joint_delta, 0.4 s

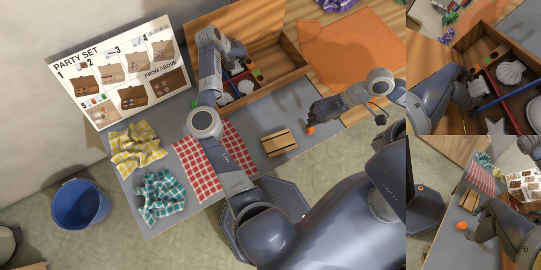R joints 98 78 -93 131 107 -70 -51, 267 -206 87, 0 0 -100, 17 99 0, 28, tips 15 17 125, 15 77 125, 6 44 74, -10 40 66, -22 39 60. L joints -8 84 -79 19 111 -72 -69, 629 -76 75, 0 0 -100, -1 100 0, 29, tips 15 -16 124, 15 -75 125, 6 -45 63, -10 -43 56, -22 -42 51. Torso joints 484. Base. Camera 162 301 946, 29 -14 -95, -47 -88 -1

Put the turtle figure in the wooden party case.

R500500500500500500500499t500499499i500500500m500500500r500500500l500500500 L492482506484495512482485t501484498i501515498m500500500r500500500l500500500
